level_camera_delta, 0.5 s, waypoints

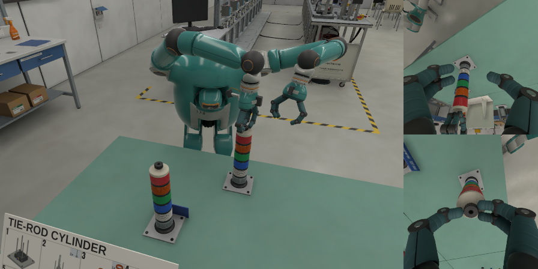R 155 488 797, -1 100 -1, 53 2 85, 23, tips 0 -21 129, 12 19 130, -12 19 131. L 323 509 899, -26 94 -22, 64 0 -77, 55, tips 0 36 134, 12 -36 135, -12 -35 135. Base. Camera 746, 0 54 84, 100 -1 0

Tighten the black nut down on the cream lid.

R500500500501400502501t500499500i500500500m500500500 L500500500t500500500i500500500m500500500
